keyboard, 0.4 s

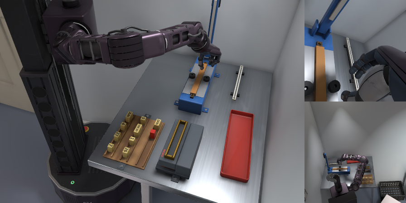R 204 634 873, 3 100 0, 85 -3 52, 30, tips 13 18 104, 20 60 105, 5 61 105, -8 34 55, -18 33 50. Base. Camera 778, 0 68 73, 100 0 0

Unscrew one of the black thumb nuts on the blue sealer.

> d9 f9 w5 j1 z2 thumb 0 -2 0 index 0 2 0 middle 0 1 1 ring -1 0 0 little 1 0 0
